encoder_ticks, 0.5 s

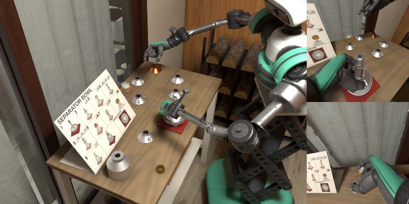R joints 48 68 -55 103 -136 33 -81, 598 -261 1034, 41 64 -64, 84 -54 -1, 34, tips 15 13 124, 15 80 125, 6 44 74, -10 40 66, -21 39 60. L joints 53 34 -74 84 97 -39 1, 462 -25 885, -38 -48 -79, -78 62 -1, 34, tips 15 -13 125, 15 -81 125, 6 -43 70, -10 -42 61, -22 -39 55. Torso joints 336. Base. Camera 493 1097 1846, 5 -78 -63, -100 -6 -2
2592,2816,1422,3219,495,2419,1122,34,15,13,124,15,80,125,6,44,74,-10,40,66,-21,39,60,2654,2440,1210,3004,3148,1605,2063,34,15,-13,125,15,-81,125,6,-43,70,-10,-42,61,-22,-39,55,336,0,0,2048

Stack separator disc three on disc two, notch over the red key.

2592,2816,1422,3219,495,2419,1122,33,15,13,124,15,80,125,6,44,75,-10,40,66,-21,39,60,2662,2448,1217,3011,3154,1593,2065,34,16,-12,124,15,-81,125,6,-43,74,-10,-41,64,-21,-38,58,336,0,0,2048
